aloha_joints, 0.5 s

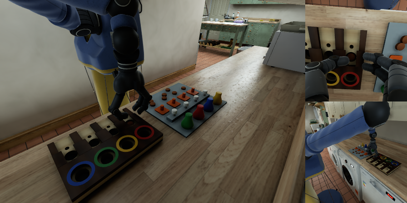R joints 125 46 -128 114 -71 17 60, 701 -317 965, 0 0 -100, -5 100 0, 33, tips 0 -29 159, 15 26 160, -15 27 161. Torso joints 629. Camera 1089 -552 1310, -63 55 -54, 65 76 1
[2.173, 0.806, -2.226, 1.983, -1.234, 0.290, 1.043, 0.22, 0.000, -0.029, 0.159, 0.015, 0.026, 0.160, -0.015, 0.027, 0.161, 0.629]

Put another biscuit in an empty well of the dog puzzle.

[2.148, 0.683, -2.142, 2.120, -1.192, 0.280, 1.313, 0.23, 0.000, -0.030, 0.159, 0.015, 0.028, 0.160, -0.015, 0.029, 0.161, 0.630]
